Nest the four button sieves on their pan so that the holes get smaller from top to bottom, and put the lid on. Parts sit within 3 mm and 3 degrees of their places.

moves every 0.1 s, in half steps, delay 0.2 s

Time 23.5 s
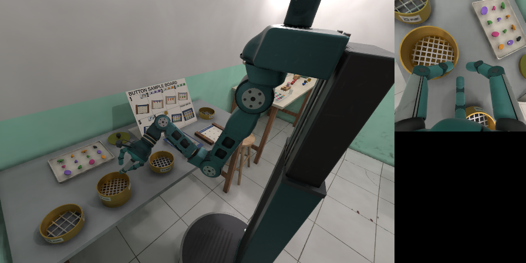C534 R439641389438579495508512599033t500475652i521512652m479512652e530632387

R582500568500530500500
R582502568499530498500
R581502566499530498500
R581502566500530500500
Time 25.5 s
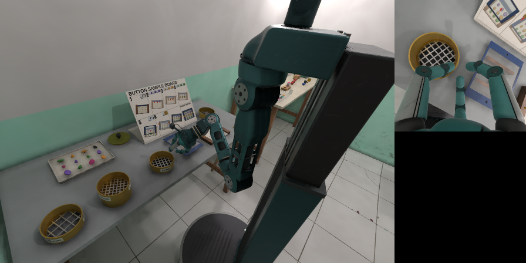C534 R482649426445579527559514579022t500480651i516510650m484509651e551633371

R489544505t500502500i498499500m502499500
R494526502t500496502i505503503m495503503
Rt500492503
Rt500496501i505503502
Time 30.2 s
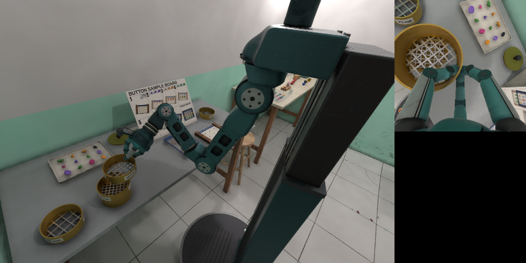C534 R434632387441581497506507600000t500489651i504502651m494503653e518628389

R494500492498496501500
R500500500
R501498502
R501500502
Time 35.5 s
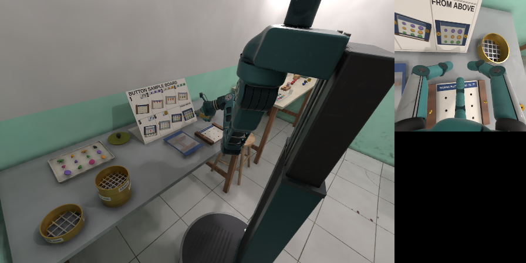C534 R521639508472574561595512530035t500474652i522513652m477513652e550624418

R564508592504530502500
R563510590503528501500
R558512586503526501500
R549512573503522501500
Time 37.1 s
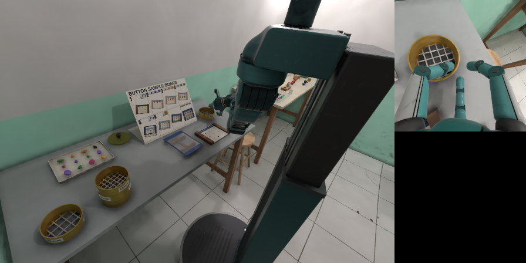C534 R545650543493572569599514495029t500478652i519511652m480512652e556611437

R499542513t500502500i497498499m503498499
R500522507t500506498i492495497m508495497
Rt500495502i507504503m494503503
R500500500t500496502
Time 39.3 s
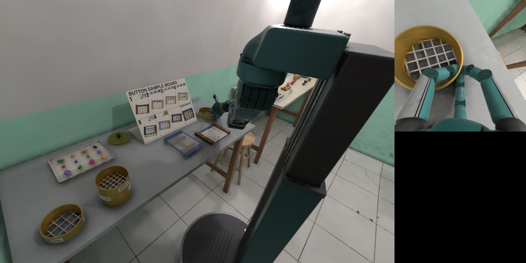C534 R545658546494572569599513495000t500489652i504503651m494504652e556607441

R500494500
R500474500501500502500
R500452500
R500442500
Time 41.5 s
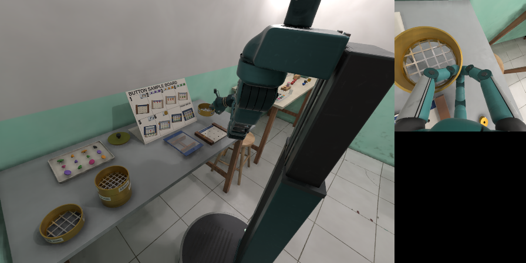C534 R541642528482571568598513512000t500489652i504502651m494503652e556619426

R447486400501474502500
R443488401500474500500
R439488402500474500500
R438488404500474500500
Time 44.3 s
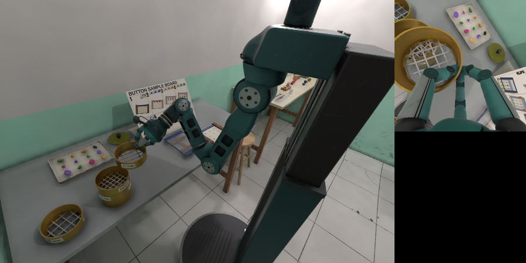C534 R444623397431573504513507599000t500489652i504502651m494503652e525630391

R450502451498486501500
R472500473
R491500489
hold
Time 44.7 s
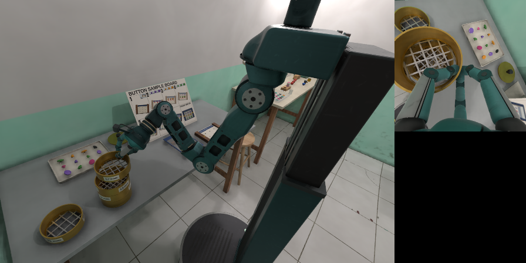C534 R432624385431573496502507600000t500489652i504502651m494503652e518628389

R501498502497500499500
hold
hold
R500512500
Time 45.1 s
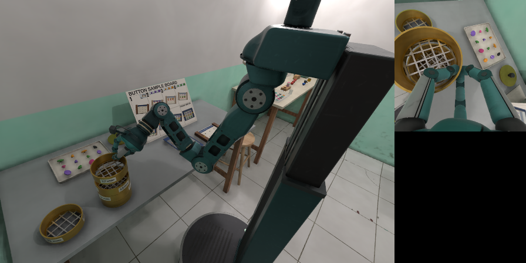C534 R431624385432573496502508600000t500489652i504502651m494503652e518628389

R497526499
R499528498
R500520500
R501512502
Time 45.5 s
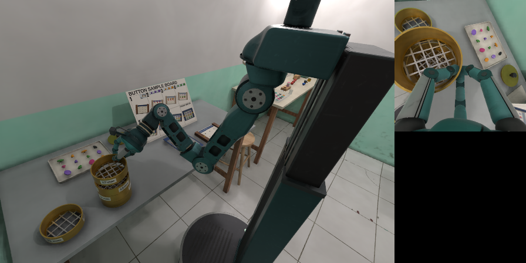C534 R431628385432573495502508600000t500489652i504502651m494503652e520629388

R501512502497500499500
R503514501493500500500
R503516501488500501500
R503512501
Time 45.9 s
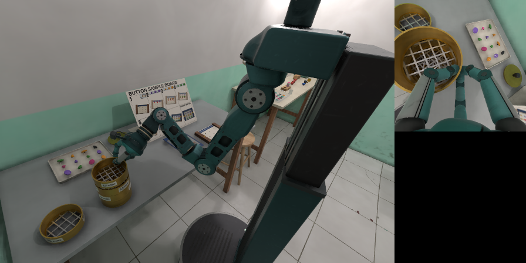C534 R431631385432573495502509600000t500489652i504502651m494503652e522629388

R500504500496500501500
R500498500
hold
R500500500t500523486i475485478m528484476
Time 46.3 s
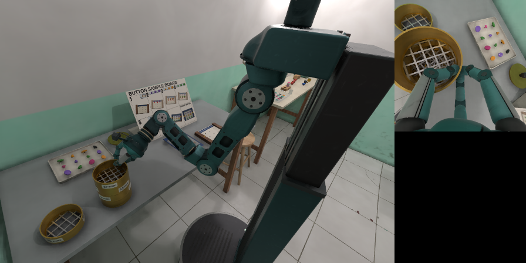C534 R431633385431572491502513599000t500489652i504502651m494503652e523630388

Rt500508496i491495494m511494494
R502502499t500499500i501500500m499500500
Rt500499500
R500500500t500499500i501501500m498501500
R500496500t500498499i501501499m498501499
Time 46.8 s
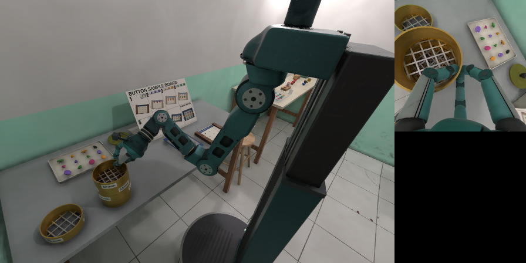C534 R431633385431572491502513599003t500487652i506504652m492504653e523630388

R502490499t500495499i506503499m494503499
R507474500t500487499i512507500m487508499
R511454498t500487500i514508501m483510499
R503436483502506499500t500493501i511506502m489506500
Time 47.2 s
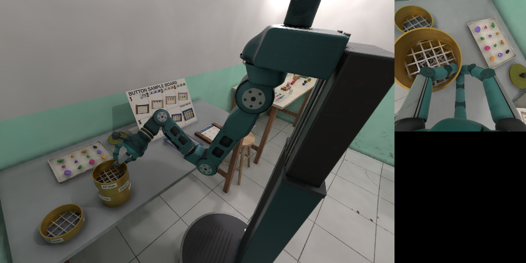C534 R431631384431572491502514599015t500481651i511506651m487508652e522629388

R492428462501512497500m496502501
R475438435501520497500
R461456413499526498500
R453472401499528498500
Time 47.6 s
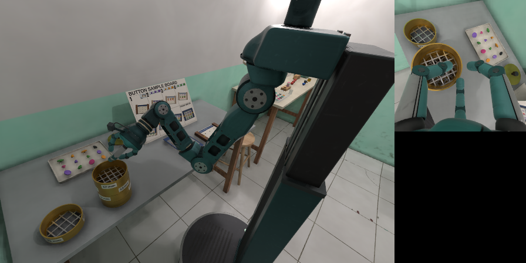C534 R430618378432573497510513599035t500474652i521512652m477514652e514627387

R451486403500530500500
R452506404500530500500
R456530409500532500500
R464560425500530500500
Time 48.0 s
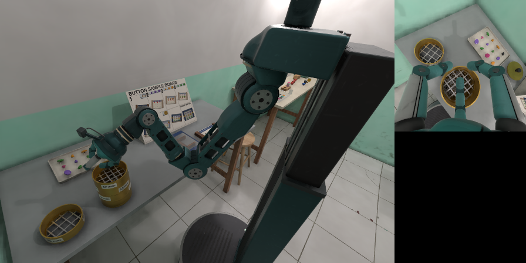C534 R419616356434574513533513593035t500474652i522512652m477513653e507624374

R475584445499528503500
R488598467499524503500
R496598483499520503500
R500582493501514502500
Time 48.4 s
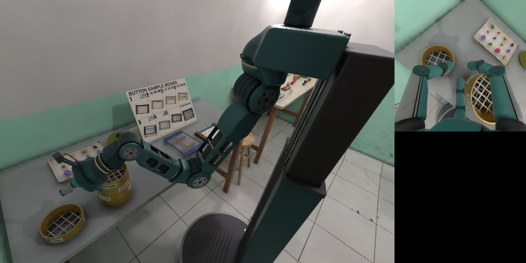C534 R414630346437574524549514586035t500474652i522512652m477513652e512625366

R499562496501508502500
R501534497500504500500
hold
hold
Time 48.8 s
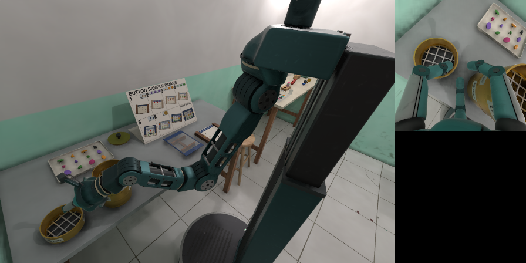C534 R414642345439574529555514582035t500474652i522512652m477513653e516627366

hold
R498500501
hold
hold
hold
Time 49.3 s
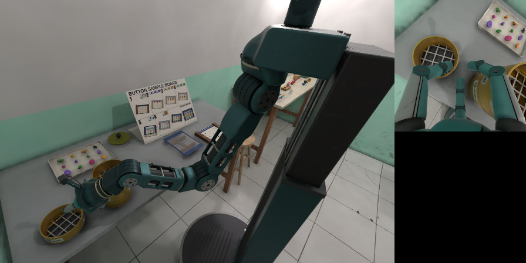C534 R414643345439574529555514582035t500474652i522512652m477513653e516627366

R495518503t500505500i497498500m504497500
R489538505t500508497i490494496m510494496
R484552508t500501500i498499500m502499500
R482554510t500503499i496498498m504498498
R484552508t500511496i487493493m513492493
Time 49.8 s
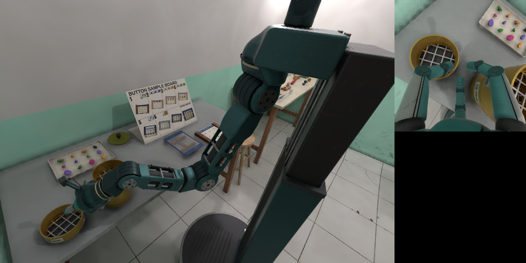C534 R413648346439574529555514582023t500480651i516509651m483510651e516627367

R487544506t500501500i499499500m501499500
R492524503t500505498i492495497m508495497
R498508501t500493504i509505505m491505505
Rt500495503
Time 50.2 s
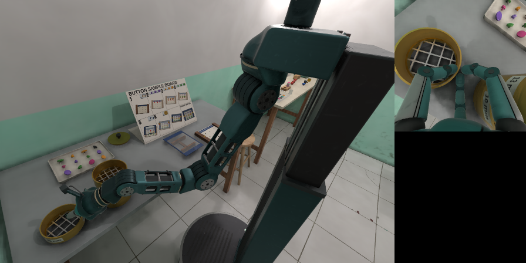C534 R409658347439574529555513582011t500484650i511506649m489506649e516627368

Rt500495502
Rt500502500i500500501m500500501
Rt500506500i496498501m504498501
Rt500505500i496498500m504498500
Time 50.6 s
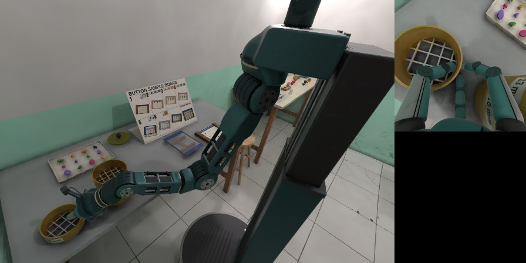C534 R409658347439574529555514582024t500479652i517510652m482510652e516627368

Rt500505500i496497500m505497500
Rt500505500i495497500m505497500
Rt500505500m505497500
Rt500500499i495497500m505497500
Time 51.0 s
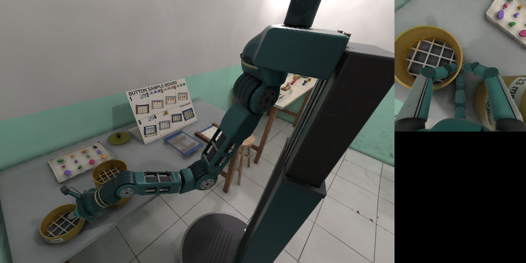C534 R409658347439574529555514582013t500485653i513507653m487508653e516627368

Rt500499499i495497499m505497499
Ri495497499m506497499
Rt500506498i493496496m508495496
Rt500518491i480488485m521488484
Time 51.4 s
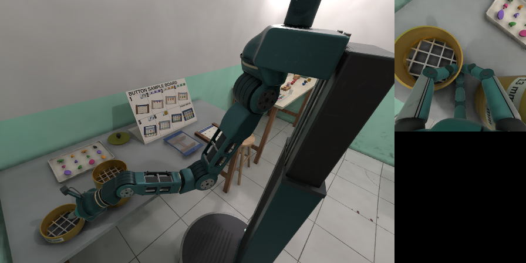C534 R409658347439574529555514582005t500486652i507504653m492505653e516627368

Rt500528483i469482471m532482470
Rt500529480i467481467m534480466
Rt500529480
R500494500
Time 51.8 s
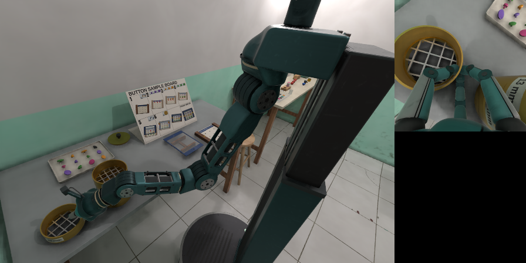C534 R409658347439574529555513582000t500489652i504503651m494503652e516627368

R500476500
R500452500
R500442500
R500446500
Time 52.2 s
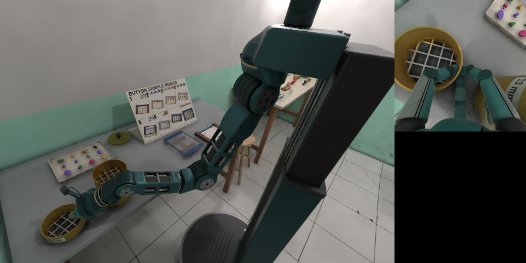C534 R409655347439574529555513582000t500489651i504502651m494503652e515626367

R500466500
R500484500
hold
hold
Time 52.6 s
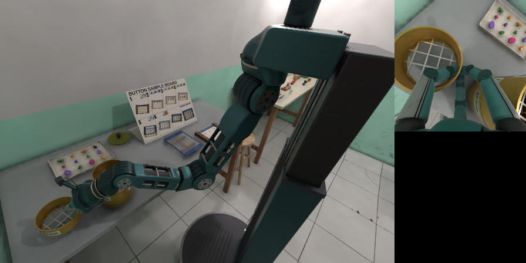C534 R409647347439574529555513582000t500489651i504502651m494504652e513626367

R504476499498498501500
R509450499498496501500
R513420501500492500500
R518406505501490497500
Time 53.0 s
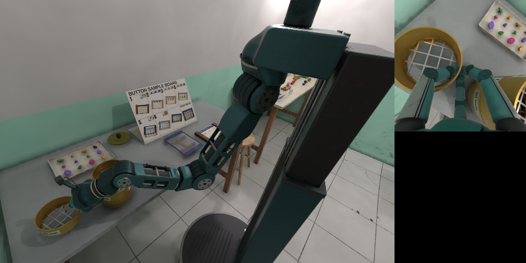C534 R410644347439574528554513583000t500489651i504502651m494503652e513625367

R523400520501484497500
R530404538502480499500
R538422564502476499500
R545442581502474499500
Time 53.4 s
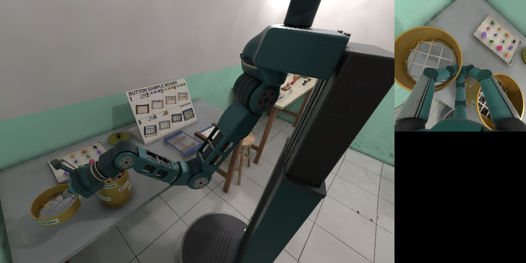C534 R414625349438575523547512588000t500489651i504502651m494503652e508623368

R549466595502472499500
R551484598502472499500
R549498597502474499500
R545502592502476499500
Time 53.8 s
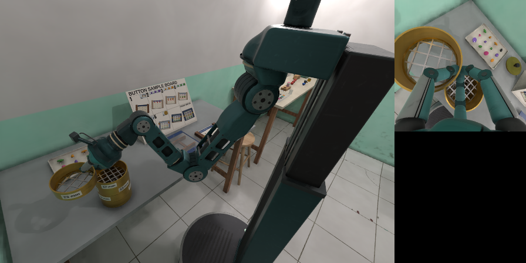C534 R423615365434574513530510595000t500489651i504502651m494503652e509625379

R539504575502480499500
R529502553500486500500
R515502529499492498500
hold
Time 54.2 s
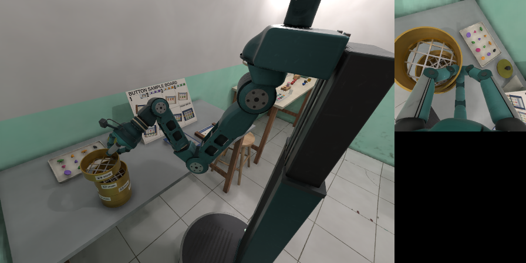C534 R432615382433574503514508599000t500489651i504502651m494503652e513626388

hold
hold
hold
hold
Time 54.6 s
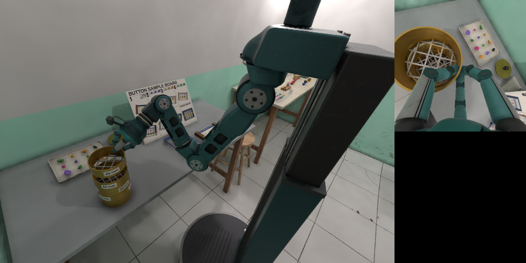C534 R433616384433575502512508599000t500489651i504502651m494503652e513626389

hold
R503500501
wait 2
R500498500
hold
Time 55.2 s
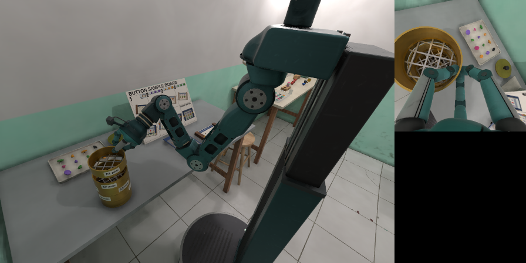C534 R433616384434575502512508599000t500489651i504502651m494503652e513626389

R500506500
R500520500
R500526500
R502520499
R502514499498500501500
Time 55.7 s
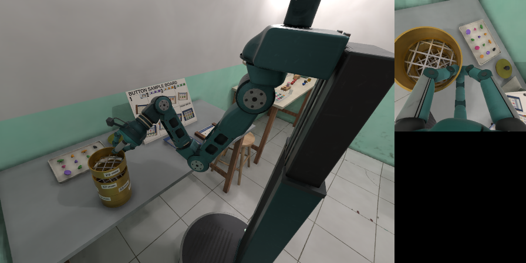C534 R433619384434575502512508599000t500489651i504502651m494503652e515627389

R502512499
R501514502496500501500
R501516502489500502500
R502516503488500501500
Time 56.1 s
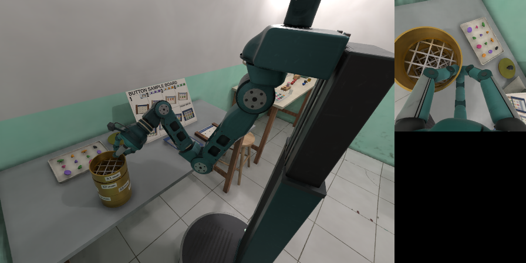C534 R433622384433575502512509599000t500489651i504502651m494503652e518628388

R503508501
hold
R502500499498500501500
hold
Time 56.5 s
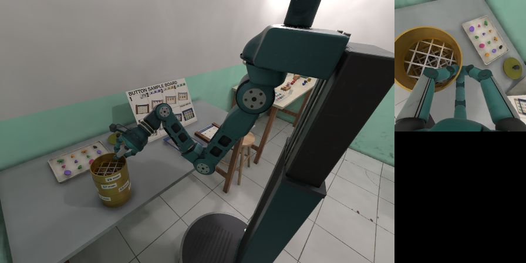C534 R433625385433574498512514598000t500489651i504502651m494503652e520629388

hold
R500502500500500500500t500515492i482490487m519489486
R499504498t500499500i499500500m501500500
R500502500i501500500m499500500
Rt500499500i501501500m499501500
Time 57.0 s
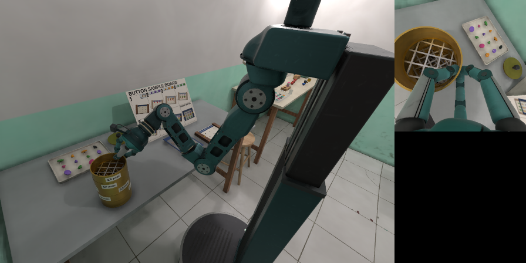C534 R433625384432574498512514598000t500489652i504503651m494504652e520629388

R497498499t500499499i501501499m499501499
R500492500t500498499i502501499m498501499
R507472500t500491500i509505500m490506499
R511454505500502500500t500485500i515508501m483510499
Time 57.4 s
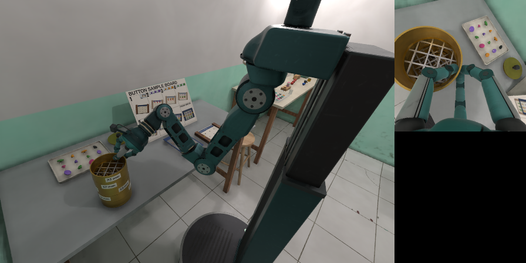C534 R433624384433574498512514598005t500486652i507504651m491505652e520629388

R498460533497512495500t500487501i515509502m485509501
R480480564493524493500t500494501m491505501
R464506587491532489500
R458524596491534489500
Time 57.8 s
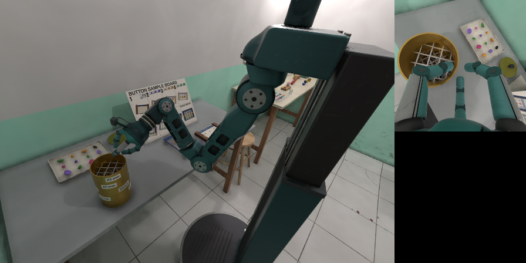C534 R433617389434575500517515597036t500472652i521512652m476514652e514626392

R457534597491536489500i501501500
R457536597491538489500
R454536596491538489500
R454536596491538489500
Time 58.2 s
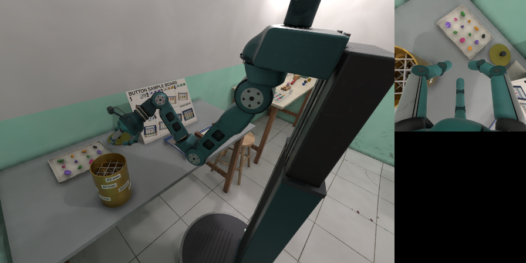C534 R425622408441580510542520589039t500472653i524514653m475514652e510623398

R455536598492538491500
R457536597492538491500
R455536598492538491500
R455536595491538489500
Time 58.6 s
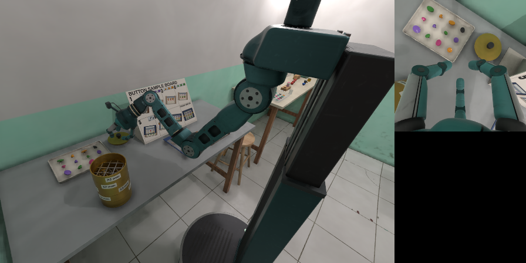C534 R416630429451586518565522573040t500472653i524514653m475514652e504618404

R455536595491536489500
R458534588492534491500
R467528573494528494500
R475520553497522495500
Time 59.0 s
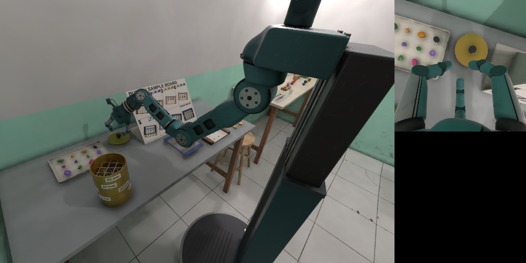C534 R408637448464590522583521552040t500472653i524514653m475514652e495608412

R486512529499512498500
hold
hold
hold
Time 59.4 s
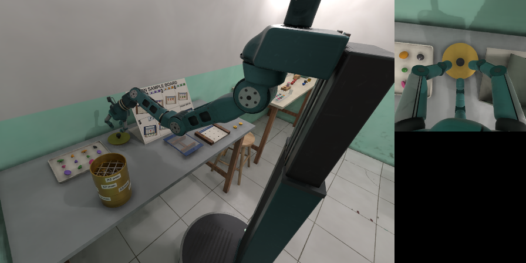C534 R403641458469592524590520540040t500472653i524514653m475514652e492602416

hold
hold
hold
R497518502t500502499i498499499m501499499
R493540504t500505498i494496498m506497498
